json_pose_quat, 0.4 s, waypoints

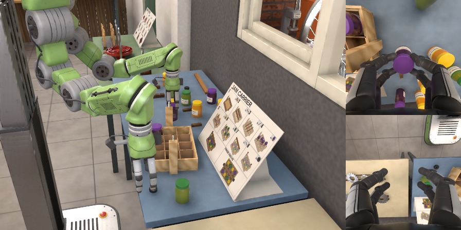R 297 -569 240, 0 0 -100, 0 100 0, 66, tips 18 -41 147, 18 41 147, -18 41 147, -18 -41 147. L 529 73 114, 0 0 -100, 16 99 0, 27, tips 19 21 146, 18 -21 145, -18 -21 145, -18 21 145. Base. Camera 209 -1306 841, 20 85 -48, 97 -23 -1
{"right": {"position": [0.297, -0.569, 0.240], "rotation": [0.001, 0.000, 1.000, 0.001], "gripper": 0.066, "thumb": [0.018, -0.041, 0.147], "index": [0.018, 0.041, 0.147], "middle": [-0.018, 0.041, 0.147], "ring": [-0.018, -0.041, 0.147]}, "left": {"position": [0.529, 0.073, 0.114], "rotation": [0.000, 0.082, 0.997, 0.002], "gripper": 0.027, "thumb": [0.019, 0.021, 0.146], "index": [0.018, -0.021, 0.145], "middle": [-0.018, -0.021, 0.145], "ring": [-0.018, 0.021, 0.145]}, "base": [0.000, 0.000, 0.000]}

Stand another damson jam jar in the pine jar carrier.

{"right": {"position": [0.296, -0.569, 0.240]}, "left": {"position": [0.547, 0.034, 0.161], "gripper": 0.012, "thumb": [0.019, 0.004, 0.139], "index": [0.018, 0.003, 0.135], "middle": [-0.018, 0.003, 0.135], "ring": [-0.018, -0.003, 0.135]}}
